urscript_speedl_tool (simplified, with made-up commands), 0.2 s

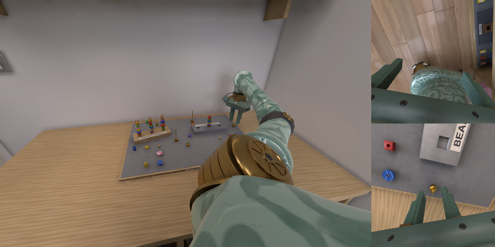R 261 383 653, -1 100 0, -60 0 80, 30. L -301 704 -154, 0 100 0, 28 0 96, 110. Base. Head -74 32. Camera 1286, 0 53 85, 100 0 0

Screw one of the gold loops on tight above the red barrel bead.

right: speedl(in_tool([0.000, 0.001, 0.029, 0.00, 0.00, 0.00]), a=5)
right: rq_move(186)
left: speedl(in_tool([0.000, 0.000, 0.000, 0.00, 0.00, 0.00]), a=5)
left: rq_move(0)
set_base([0.000, 0.000, 0.00])
set_head([0.00, 0.00])
